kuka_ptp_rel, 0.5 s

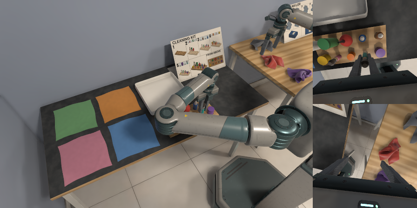R joints 90 67 -72 106 -85 107 -140, 539 -439 1000, 0 0 -100, 0 -100 0, 128. L joints 87 50 -86 130 -90 93 -109, 464 219 890, -1 0 -100, -16 -99 0, 22. Torso joints 633. Base. Camera -34 849 1810, 56 -35 -75, -56 -83 -4

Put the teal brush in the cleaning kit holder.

L: PTP_REL {A1 -1.13, A2 -0.06, A3 -0.85, A4 -0.11, A5 -1.66, A6 -0.85, A7 -0.04}
L: GRIP(17.6)
